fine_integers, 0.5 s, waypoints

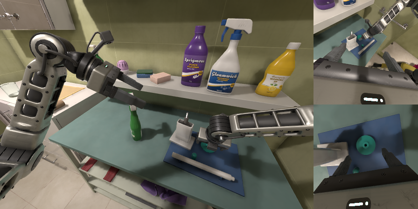R 476 -222 74, 38 -20 -90, -37 -93 4, 91. L 420 70 360, 14 -81 -56, -98 -21 6, 110. Base. Camera 129 4 514, 84 4 -55, 5 -100 0
47607,-22247,7391,28983,-5430,6368,9100,41978,6963,35984,18389,-14335,9164,11000,0,0,0

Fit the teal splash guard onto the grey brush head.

49275,-23431,6509,29813,-5711,5204,9100,42266,6559,35754,18301,-14497,9073,11000,14,-4,-1
